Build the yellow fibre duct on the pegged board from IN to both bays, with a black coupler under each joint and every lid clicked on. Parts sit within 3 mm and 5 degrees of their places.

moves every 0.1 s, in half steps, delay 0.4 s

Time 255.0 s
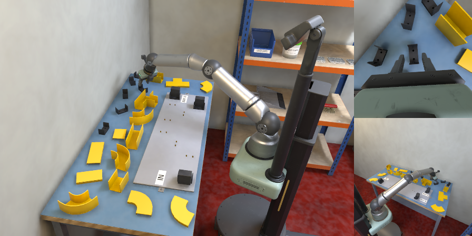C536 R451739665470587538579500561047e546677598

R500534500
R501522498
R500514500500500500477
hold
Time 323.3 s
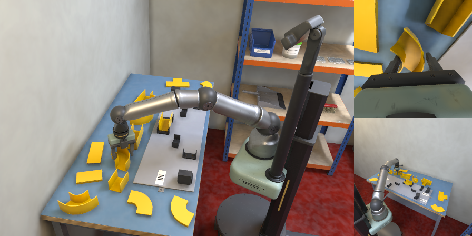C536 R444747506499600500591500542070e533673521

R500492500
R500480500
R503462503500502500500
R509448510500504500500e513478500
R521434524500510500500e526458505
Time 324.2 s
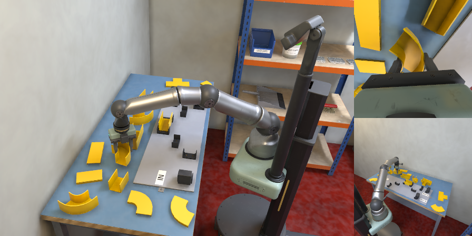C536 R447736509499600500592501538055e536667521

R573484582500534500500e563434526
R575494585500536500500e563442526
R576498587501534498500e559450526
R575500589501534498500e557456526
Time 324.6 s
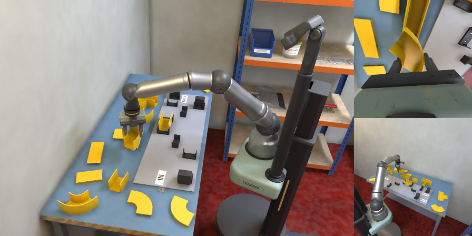C536 R459725523499600500598501520055e549651527

R576500587500536500500e557462526
R576500587500536500500
R576498587501534498500
R576498587501534498500
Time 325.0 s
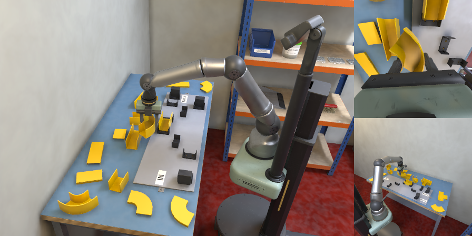C536 R476724543500600500600500493055e562639533

R576500587500534500500
R576500587500534500500
R576498587501536498500
R576498585501536498500
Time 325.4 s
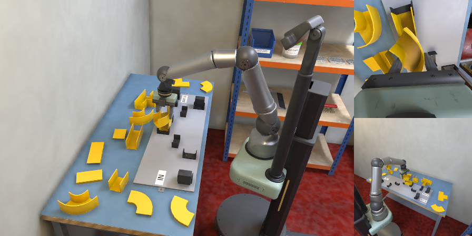C536 R493724562500600500594500466055e574633539

R576500587500534500500
R574500587500534500500
R571502582501534498500e520494511
R561506568501528498500
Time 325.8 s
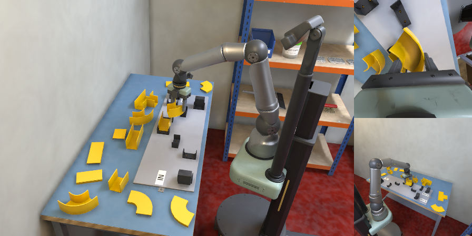C536 R510724582500600500581500442055e584629545

R546512552500520500500
R527512532500512500500
R511510517503506499500
R504506506
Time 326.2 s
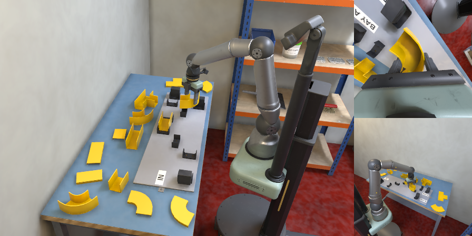C536 R525725600500600500564500423055e589627548

R502502501500500500500
hold
hold
R500506500
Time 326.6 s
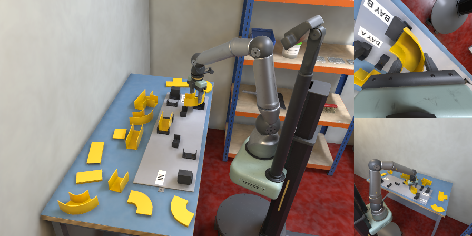C536 R529727604500600501560500420055e589627549

R500514500498500499500
R500522500
R500526500
R500528500
R500528500
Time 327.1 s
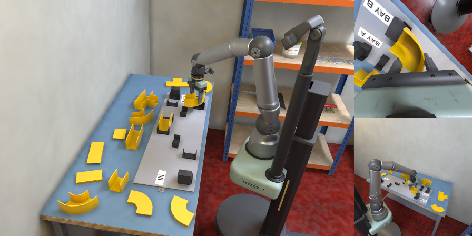C536 R530728604500600500560500420055e588628550

R500526500
R500522500
R500520500
R501520498
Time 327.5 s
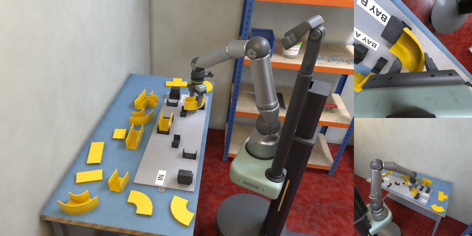C536 R529734604500600499560499420055e584629550

R500520500
R499516502
R499512502
R499508502
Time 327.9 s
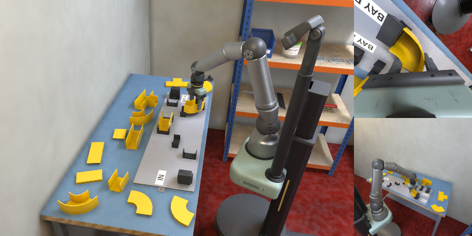C536 R529739604500600499560500420055e581630551

hold
hold
R500500500500500500500
hold
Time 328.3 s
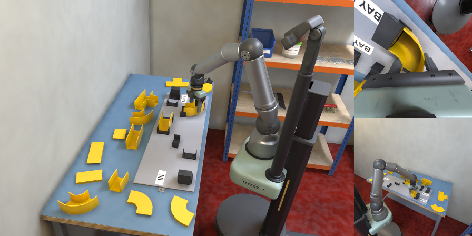C536 R529742605500600500560500420055e579631551

hold
hold
R500500500500500500512
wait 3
R500498500
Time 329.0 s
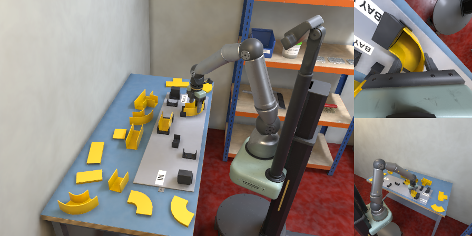C536 R529742605500600500560500420055e579631551

R500492500498500499500
R500478500
R500462500
R498450499500502500503
R489444502500504500500
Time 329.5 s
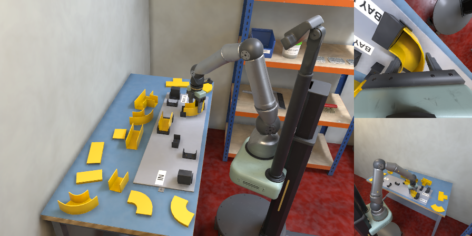C536 R529742605500600500560500420067e579630551

R473448510500510500500
R451462519500520500500
R428478526500530500500
R408490534500540500500
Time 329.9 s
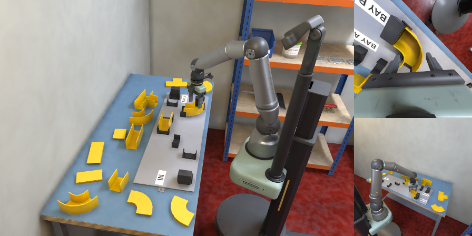C536 R528731605500600500558499419070e585628550

R396498538500544500500e397550509
R393502540500546500500e398558514
R394502538502546501500e406564521
R395502540501546503500e412570529
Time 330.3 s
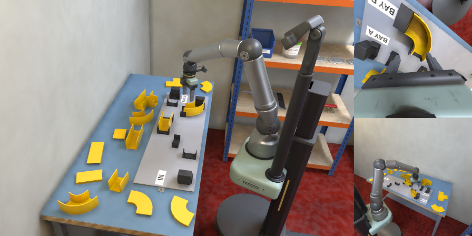C536 R513725610500600500539500408070e573633551

R395508540499544502500
R398518539501542503500
R408528534501538503500
R428534526500532500500
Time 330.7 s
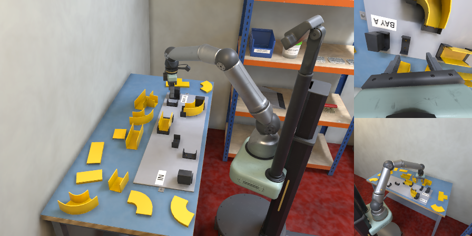C536 R490725619501600500504500400070e551648556

R449536520500522500500
R471528511501512503500
R488514504
R496504501
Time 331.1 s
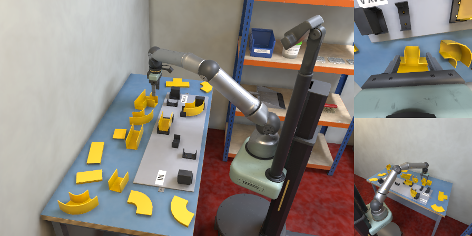C536 R470731626501600500475500403070e537666566

R497502501500500500500
hold
hold
R502506501
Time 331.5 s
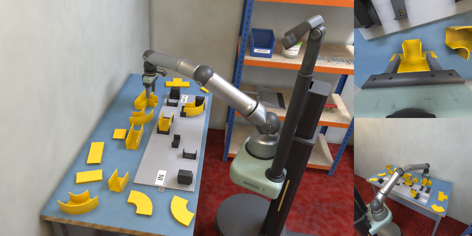C536 R466735628500600500470500405070e534671569

R501516503
R501528503
R502538501
R500540500
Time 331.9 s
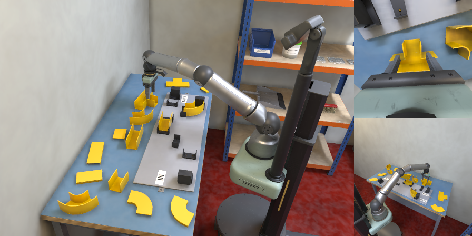C536 R466736628500600500470500405070e534672569

R500536500
R500526500e494510494
R500514500499500502476e494508494
R500506500e499502497
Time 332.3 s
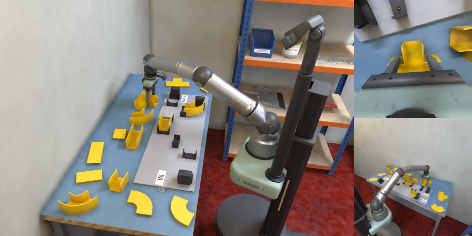C536 R466743628500600500470500405070e533673568

hold
hold
hold
R502492501500500500492
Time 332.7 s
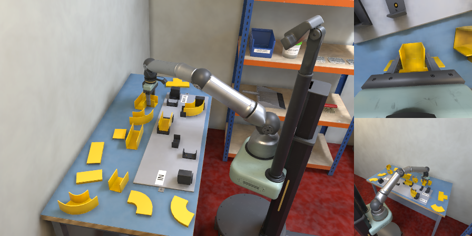C536 R466747628499600500470500405053e532675568

R505478498
R514456490
R528438480500498500500
R546426471500494500500
R562426462501492498500
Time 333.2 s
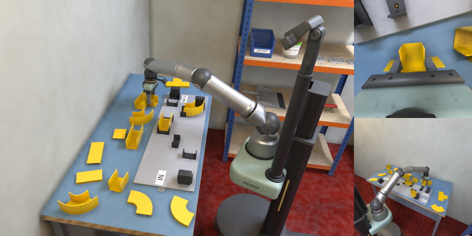C536 R466745628499600500470500405054e533673567

R575442454501490498500
R584462446500490500500e565420440
R592482441500490500500
R595496439501490498500
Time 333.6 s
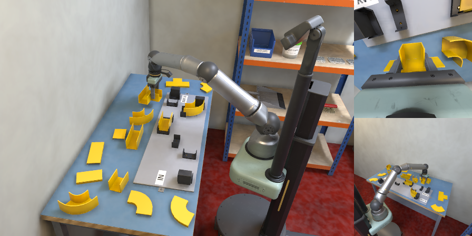C536 R476730622499600500473500404054e541659560

R583506450499490497500
R562512460499492497500
R538514475500496500500
R519510488500498500500
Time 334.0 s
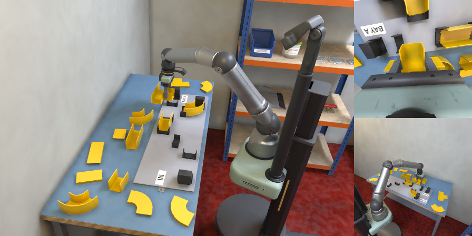C536 R496725609499600500481500402054e558642548

hold
hold
hold
R499506502
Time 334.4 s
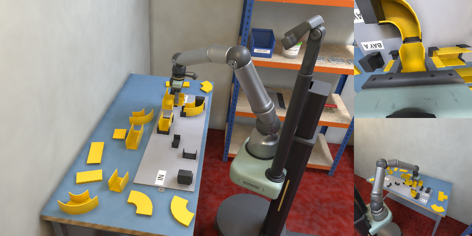C536 R505728603500600500485500401054e566636545

R497514501501500503500
R497518501
R500518500
R500524500
R500528500e484510497
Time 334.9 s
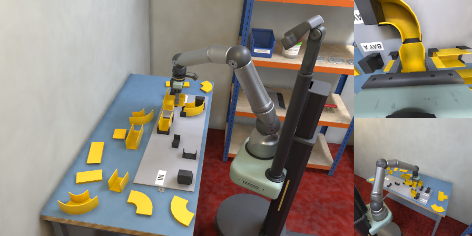C536 R505729604500600500485500401054e566637545

R500526500
R501522498
R500520500
R498520499
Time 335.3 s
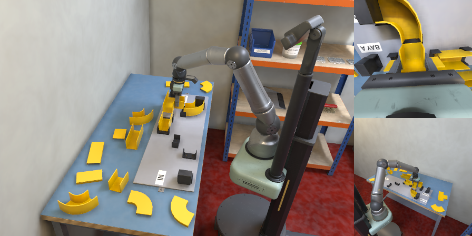C536 R505734604499600500485500401054e563638545

R500518500
R502516501
R502512501
R500506500
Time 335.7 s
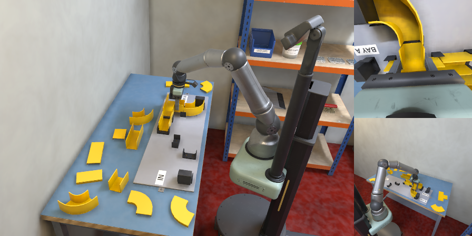C536 R505739604499600500485500401054e561640545

R500502500
R500502500
hold
hold
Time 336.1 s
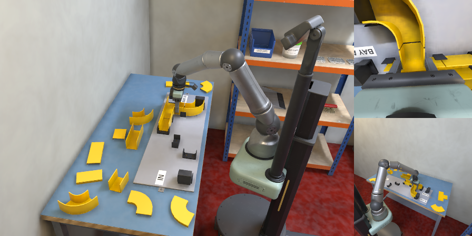C536 R505742604499600500485500401054e560640545

R500502500500500500513
hold
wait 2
R500496500
R500488500
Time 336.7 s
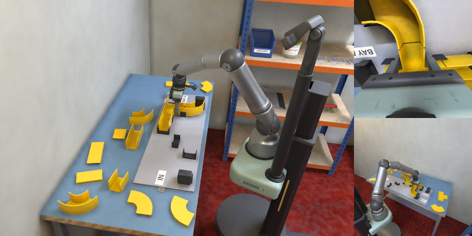C536 R505743604499600500485500401067e560640546

R500476500
R500460500
R496448499500498500504
R491442497500496500500
R476450490500490500500
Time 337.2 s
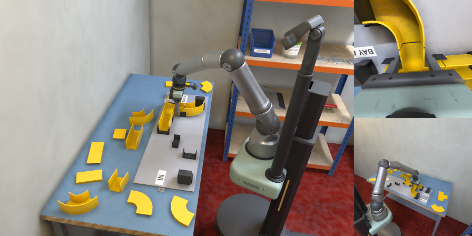C536 R505741603499600500485500401067e561639545

R453462482500480500500
R431478472500468500500e467520493
R414492466501460498500
R402500460500456500500
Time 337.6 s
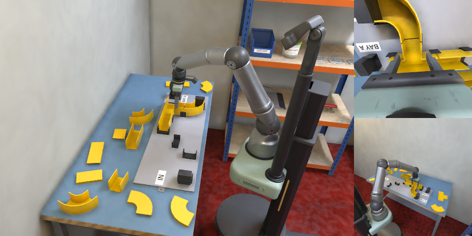C536 R504729603499600500488500401071e565637545

R399504461500454500500
R403512462500456500500
R405524463500458500500
R417530470500462500500
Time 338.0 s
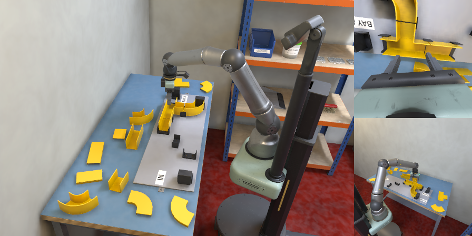C536 R487725596500600500514500401071e556643544

R437534474499470502500
R459532484499482502500
R477524492499490502500
R491514497
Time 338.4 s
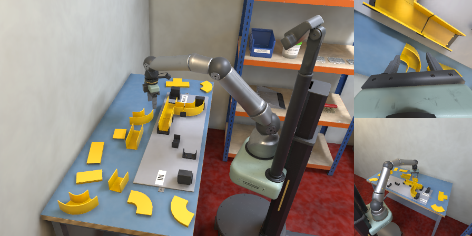C536 R466729588501600500545500411071e543655546

R498504499
hold
hold
R500508500
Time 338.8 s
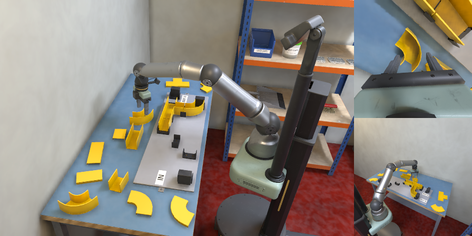C536 R458735585500600500557500418071e539660547

R500516500
R500530500
R499538502503500499500e489514490
R499540502
R501536498
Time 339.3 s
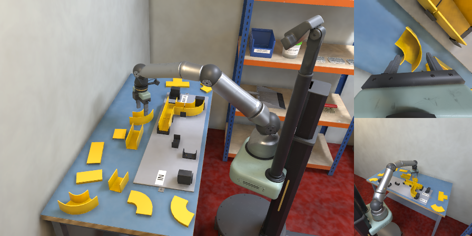C536 R458736585500600500557500418071e538660547

R502524501
R500512500500500500477
R499506502
hold
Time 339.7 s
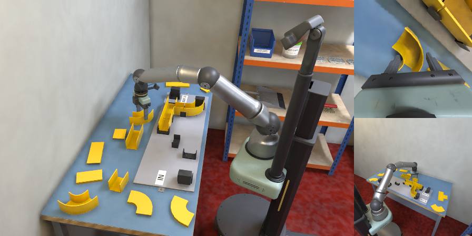C536 R458744585500600501557500417071e536663546

hold
R502500501
R502492501500500500492
R503478497500504500500
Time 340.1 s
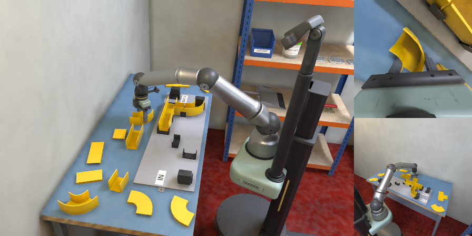C536 R458747585500600501557500418055e536663546

R508454488499512502500
R516434478500522500500
R527418465500536500500
R533412454500546500500
R539424448500554500500e545456454
